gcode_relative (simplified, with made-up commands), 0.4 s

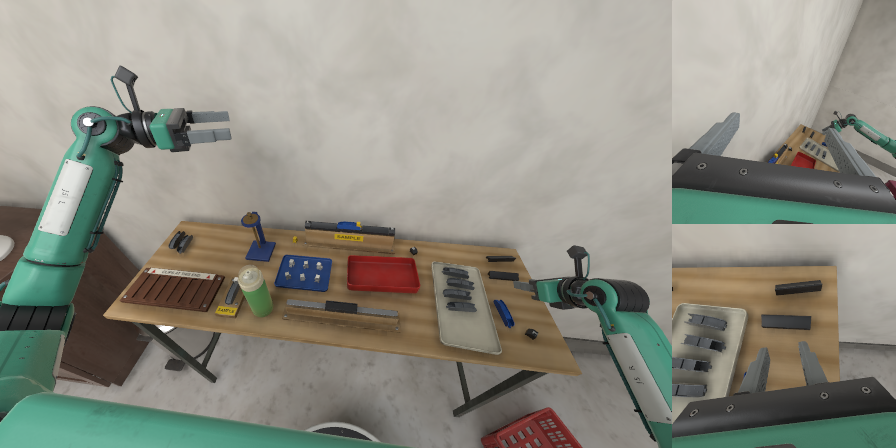R 577 -484 70, 62 14 -77, 22 -97 1, 38. L 629 308 466, 44 -89 -7, -89 -45 6, 110. Base. Camera 135 10 678, 71 8 -69, 11 -99 0

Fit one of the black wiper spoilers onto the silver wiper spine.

T1 G91 G1 X33.5 Y-9.2 Z34.0 A0.5 B0.1 C30.7 S37.7
T2 G91 G1 X0.4 Y-0.7 Z0.0
